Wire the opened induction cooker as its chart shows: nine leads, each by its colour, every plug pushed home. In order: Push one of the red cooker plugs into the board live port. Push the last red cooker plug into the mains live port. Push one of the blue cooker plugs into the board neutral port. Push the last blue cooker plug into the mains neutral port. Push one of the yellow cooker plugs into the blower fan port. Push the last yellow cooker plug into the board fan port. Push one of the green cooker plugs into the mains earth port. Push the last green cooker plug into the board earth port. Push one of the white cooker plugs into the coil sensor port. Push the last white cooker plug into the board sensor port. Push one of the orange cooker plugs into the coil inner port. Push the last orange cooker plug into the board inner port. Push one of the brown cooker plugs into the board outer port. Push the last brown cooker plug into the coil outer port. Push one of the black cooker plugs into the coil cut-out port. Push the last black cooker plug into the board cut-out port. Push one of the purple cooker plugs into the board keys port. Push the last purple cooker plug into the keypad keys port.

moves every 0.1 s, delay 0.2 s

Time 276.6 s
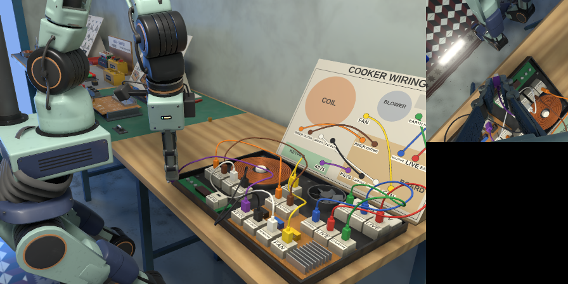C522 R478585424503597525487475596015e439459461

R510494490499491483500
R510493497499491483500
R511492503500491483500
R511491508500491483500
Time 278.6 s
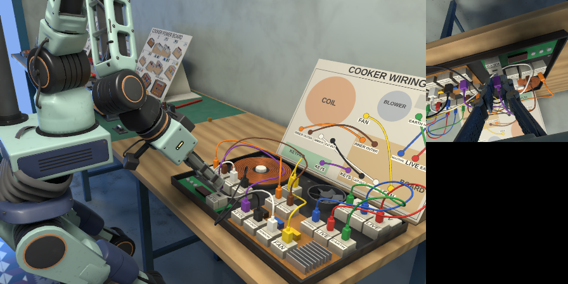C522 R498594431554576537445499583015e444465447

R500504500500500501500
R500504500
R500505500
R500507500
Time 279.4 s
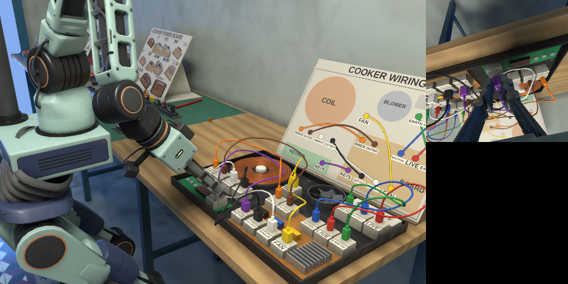C522 R498598430554575537444499583015e448467444

hold
R500504500
R500500500
R500499500
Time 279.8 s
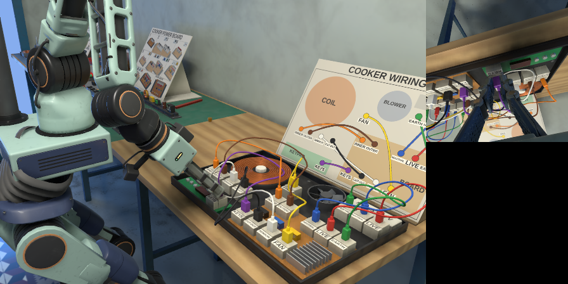C522 R498598430555575537444499583015e448467443

R499499500
hold
hold
R499499500500500500510
hold
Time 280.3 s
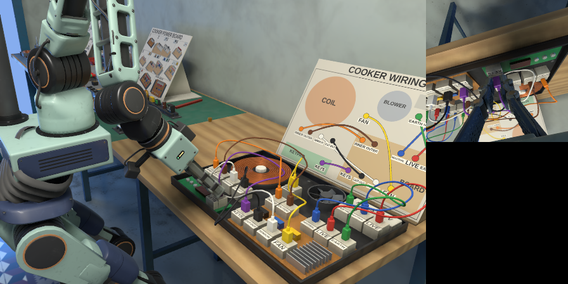C522 R498598431553576537445499583015e447467444

hold
hold
R498496498
R493489495500500501500
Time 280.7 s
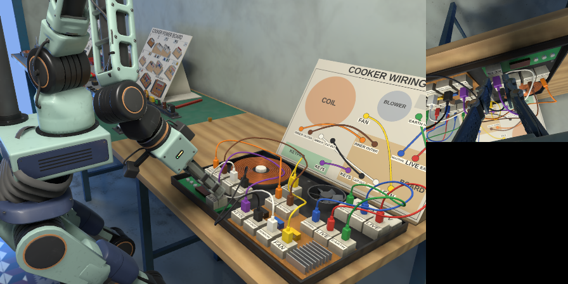C522 R498598430553576537445499583025e447467445

R487480491499500501500
R483474489499500502500
R480467487
R479463485500500500500
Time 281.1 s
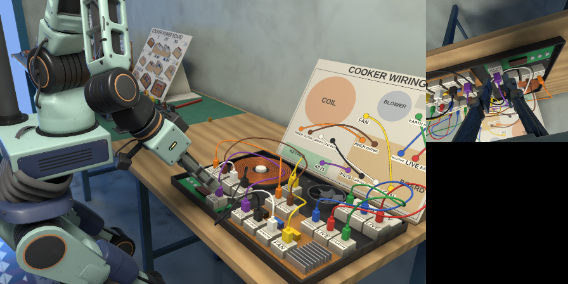C522 R493590427552577536445499583025e440462448

R479461482501500498500
R482461480502500497500
R486465480502500497500
R489472483
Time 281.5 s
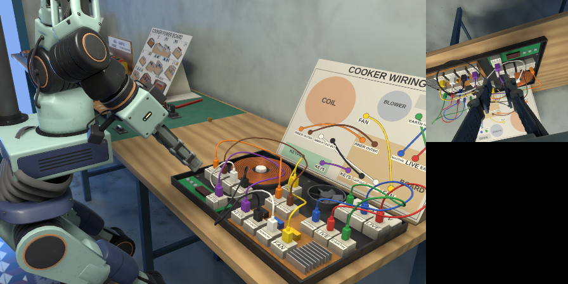C522 R484573419554576536445500584025e429457454

R492479487
R494485491501499500500
R496492495
hold
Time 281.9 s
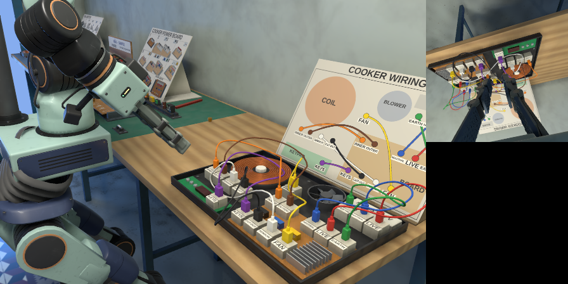C522 R480563413555575537445499583025e425456455

hold
R500500500
hold
hold
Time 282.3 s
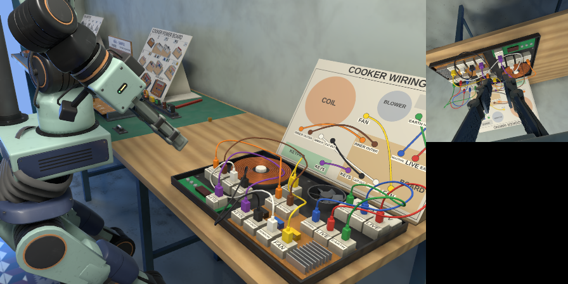C522 R480563413555575537445499583025e425456455

hold
hold
hold
hold
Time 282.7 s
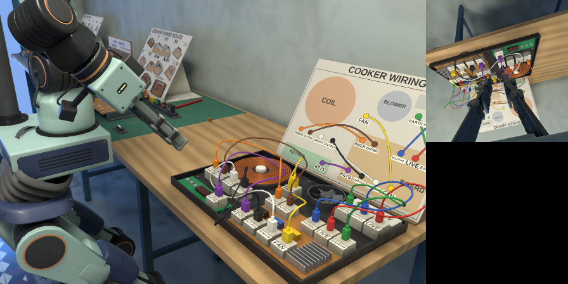C522 R480562413555575537445499583025e425456455

hold
hold
hold
hold
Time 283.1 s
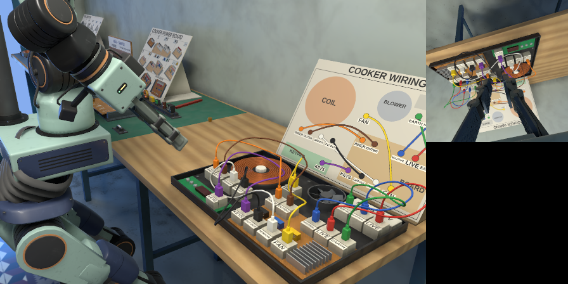C522 R480562413555575537445499583025e425456455

done
